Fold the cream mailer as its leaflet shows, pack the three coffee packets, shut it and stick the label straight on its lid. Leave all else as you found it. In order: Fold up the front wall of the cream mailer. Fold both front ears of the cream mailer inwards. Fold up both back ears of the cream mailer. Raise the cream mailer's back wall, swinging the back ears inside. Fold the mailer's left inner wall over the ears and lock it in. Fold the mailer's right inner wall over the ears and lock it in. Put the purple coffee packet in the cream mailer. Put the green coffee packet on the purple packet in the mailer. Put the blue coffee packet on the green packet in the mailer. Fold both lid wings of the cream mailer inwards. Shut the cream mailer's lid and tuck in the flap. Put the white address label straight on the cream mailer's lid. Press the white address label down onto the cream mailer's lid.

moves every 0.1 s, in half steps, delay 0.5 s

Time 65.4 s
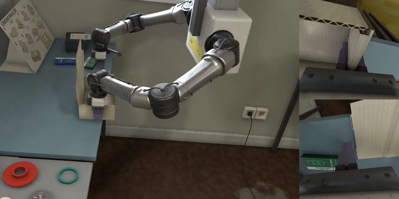C535 R452734650500600500508500400000e492694721 L462736550500600500507500400009e526676501

R504530495
R501518496
R501508493
R500506487
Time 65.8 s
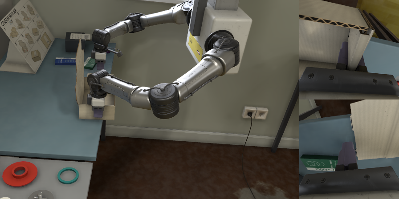C535 R452736650500600500508500400000e493695721 L462736550500600500507500400009e526676501

R502506481500500500500
R502500478
R503490480
R504472483
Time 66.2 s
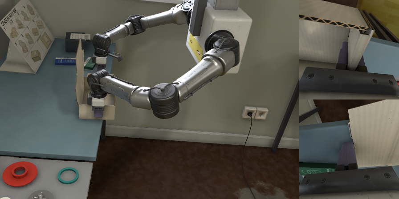C535 R453741649500600500508500400000e494697720 L462736550500600500507500400009e526676501

R501452486
R501442480
R502440468
R505454458e478480470
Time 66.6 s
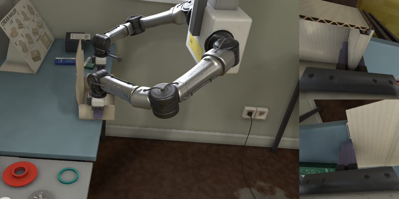C535 R453741648500600501507501400000e493698718 L462736549500600499507499400009e526676501

R506472451
R507490447
R506506441
R506500444
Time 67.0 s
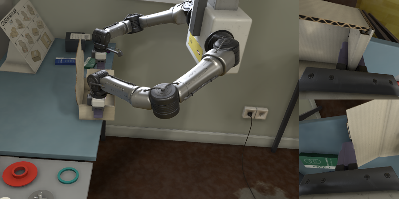C535 R453730645500600501507501400000e491695717 L462736549500600499508499400009e527676501

R506480451e483486461
R504468457500500500540e478466467
R503470461500500500540e478458473
R501476463500500500540e483466473
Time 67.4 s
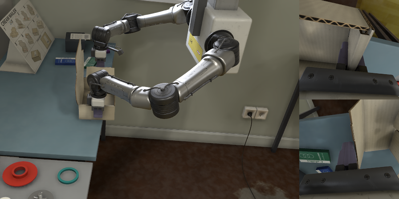C535 R454725635500600501508501400000e487692710 L462736549500600500507500400009e526676501

R503480461498500499540
R504484460498500499540
R506490457499500502540
R508496458499500502540
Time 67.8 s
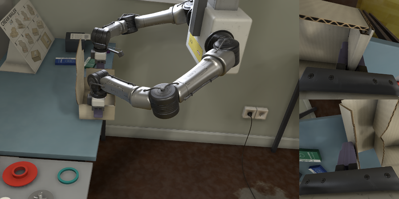C535 R455721625500600501507501400000e483689701 L462736550500600500507500400009e526676501

R510502459500500500540
R510510462500498500537
R509518469
R509524479
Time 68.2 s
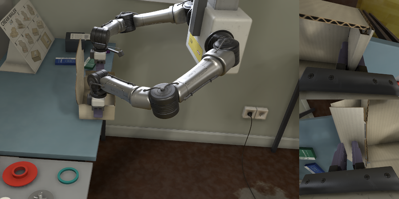C535 R455717616501600500507500400019e480684694 L462736550500600500507500400009e526676501

R507530485
R505534491501500498475
R503534492
R502532494500500500500
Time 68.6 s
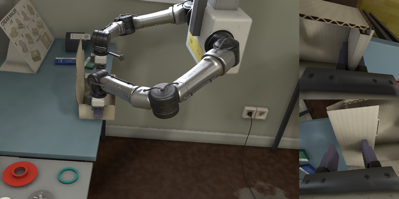C535 R457718608500600500508500400055e480685686 L462736550500600500507500400009e526676501

R501530496
R501530506503500500500
R499530517507500501500
R499528527510500500500
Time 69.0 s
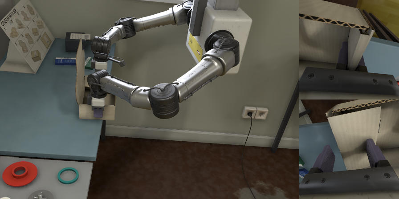C535 R458724605501600500508500400070e480688682 L462736550500600500506500400009e526676501

R498522532512500502500
R498514529513500503500e497492510
R497510526512500502500
R498508522510500500500
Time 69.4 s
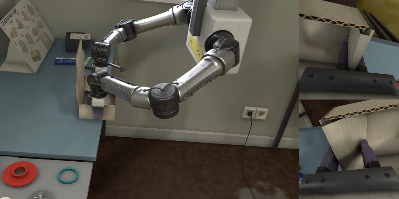C535 R458730605501600501508501400045e482691682 L462736550500600500507500400009e526676501

R498506519
R500508513
R498512509
R499518507
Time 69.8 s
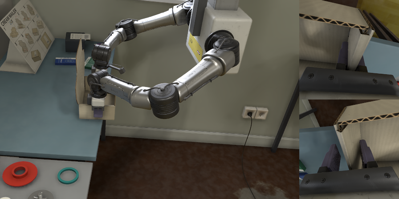C535 R458734610500600509508509401044e482691684 L462736550500600500507500400009e526676501

R503522510
R504522508
R505524509
R507528508
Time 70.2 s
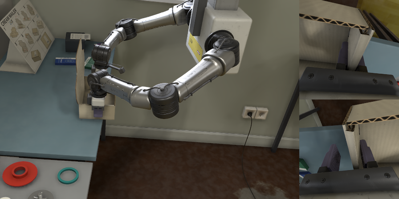C535 R458734612500599511508511401045e482690685 L462736550500600500507500400009e526676502

R509532507
R509530507
R509530507
hold
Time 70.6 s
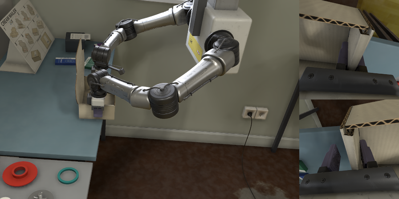C535 R457736612499599511507511401044e482691685 L461736550500600500507500400009e526676502

hold
hold
hold
R507504495501498498500 L508496496
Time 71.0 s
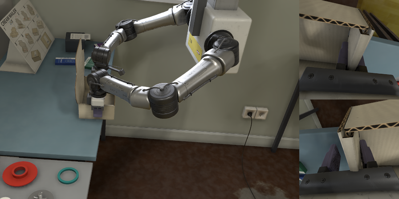C535 R457737612500599510507510401044e482692685 L461736550500600500506500400009e526676502

R505482484498498499500 L511494496
R501478483497500500500
L501496498
hold
